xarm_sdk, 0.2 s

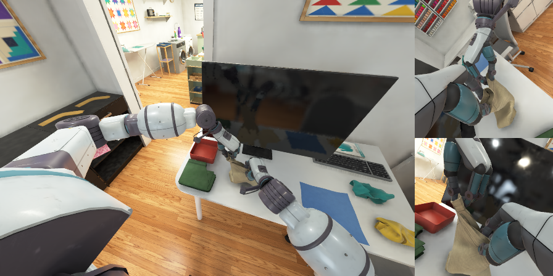R 545 19 479, 31 24 -92, 90 23 37, 0, tips 23 54 150, 33 71 154, 6 67 152. L 564 139 535, 21 3 -98, -7 100 1, 0, tips 26 -56 151, 32 -75 155, 6 -61 150. Base. Head 25 43. Camera 100 35 1080, 66 31 -68, 43 -90 0
right.set_servo_cartesian([545.1, 19.4, 478.6, 158.4, -8.1, 107.7])
right.set_gripper_position(0)
right.move_thumb(23.3, 53.6, 150.2)
right.move_index(32.8, 71.3, 154.4)
right.move_middle(6.0, 66.6, 151.9)
left.set_servo_cartesian([564.1, 139.3, 535.0, 179.3, 12.2, -176.3])
left.set_gripper_position(0)
left.move_thumb(26.1, -56.0, 150.5)
left.move_index(31.7, -75.4, 155.5)
left.move_middle(5.9, -61.4, 150.3)
base.move(0.0, 0.0, 0.0)
head.move(25.3, 42.8)

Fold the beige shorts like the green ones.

right.set_servo_cartesian([554.3, 2.5, 501.2, 161.3, -7.2, 106.8])
right.move_thumb(25.5, 77.5, 138.9)
right.move_index(29.1, 49.5, 144.6)
right.move_middle(6.6, 61.1, 149.0)
left.set_servo_cartesian([570.1, 130.0, 551.1, 176.5, 13.1, -185.9])
left.move_thumb(25.4, -81.1, 137.7)
left.move_index(29.1, -48.1, 144.2)
left.move_middle(6.2, -59.1, 149.2)
base.move(0.0, 0.1, 0.0)
